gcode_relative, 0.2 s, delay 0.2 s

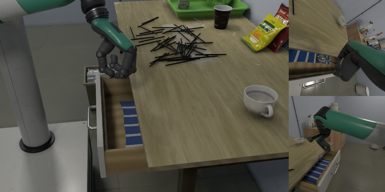R 212 359 807, 29 -24 -93, 52 85 -6, 0, tips 24 46 133, 28 65 135, 9 54 84. Camera 965 336 1255, -82 12 -56, 15 99 0

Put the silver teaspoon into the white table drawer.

G91 G1 X0.7 Y-8.8 Z-11.0 A4.1 B-5.4 C-6.5 S0.0
